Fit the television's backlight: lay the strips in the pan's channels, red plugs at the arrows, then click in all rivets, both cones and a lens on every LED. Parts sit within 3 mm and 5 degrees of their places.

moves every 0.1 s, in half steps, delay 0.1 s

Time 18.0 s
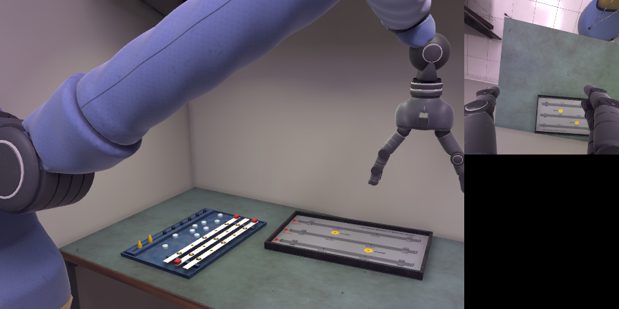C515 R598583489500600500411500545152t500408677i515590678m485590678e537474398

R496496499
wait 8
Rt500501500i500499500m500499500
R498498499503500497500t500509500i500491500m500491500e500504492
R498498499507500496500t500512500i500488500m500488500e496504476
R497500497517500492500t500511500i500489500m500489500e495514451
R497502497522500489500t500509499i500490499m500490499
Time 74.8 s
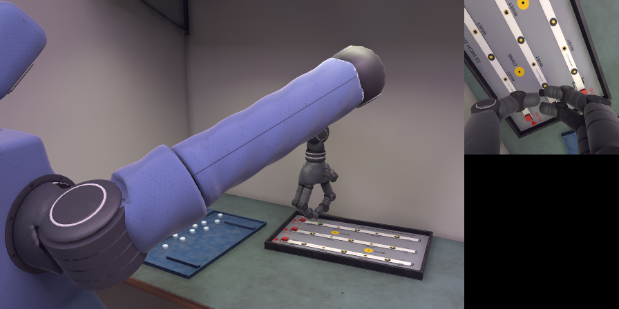C515 R563644590500600500414500448001t500486659i515513661m485507658e558525484

R590498446
R592498446t500505498i500491495
R589504450
R584512453
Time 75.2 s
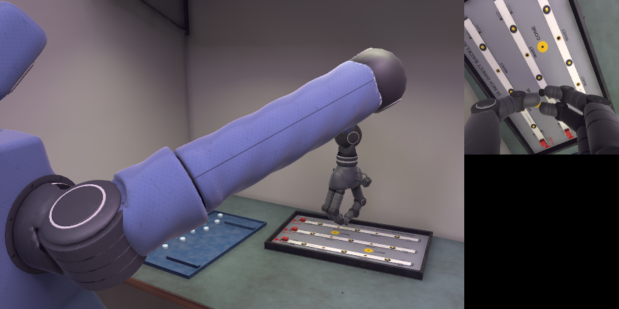C515 R584644578499600500414500448001t500486659i515513661m485507658e564526473

R567524460e524538482
R545532473e522546489
R523532486
R504524495
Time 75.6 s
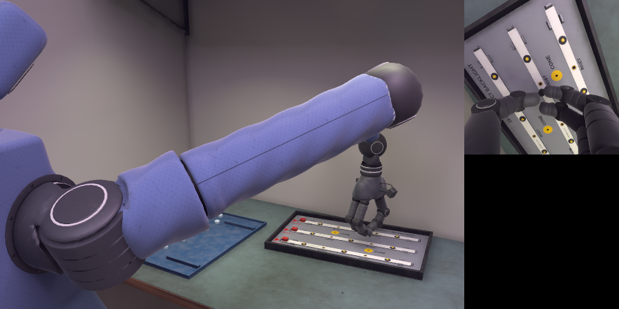C515 R597651570499600500414500448001t500486660i515512661m485507658e569532467

R496510499
hold
R498496499
hold
hold
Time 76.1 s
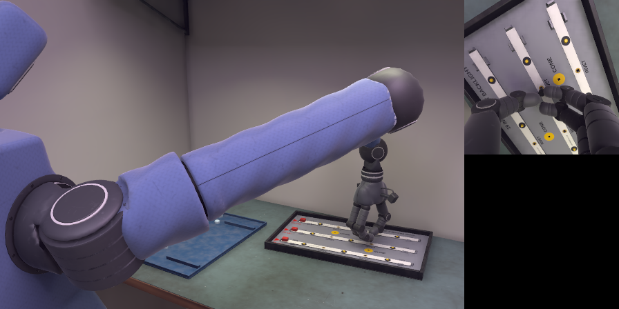C515 R598653570500600500414500448001t500486660i515512661m485507658e570535467

hold
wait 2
R498500499
R500506500
R500506500
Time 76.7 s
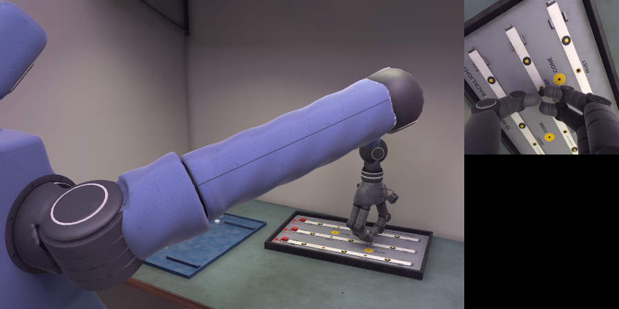C515 R598654570500600500414500448001t500486660i515512661m485507658e570535467

R498504499
hold
hold
R500498500t500508495i500491494m500498499
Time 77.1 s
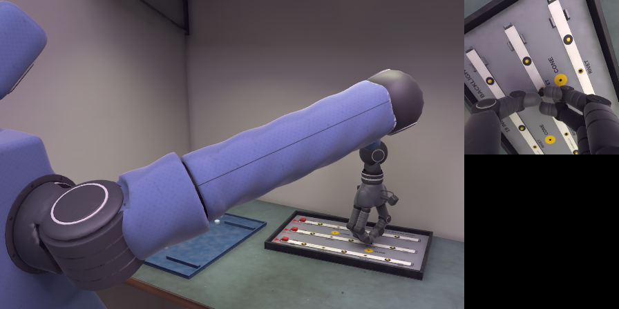C515 R598655570500600500414500448001t500486660i515512661m485507658e570536468

Rt500514491i500486491m500493496
R500498500t500520486i500480488m500488493
Rt500520486i500480488
Rt500521485i500478487m500492496
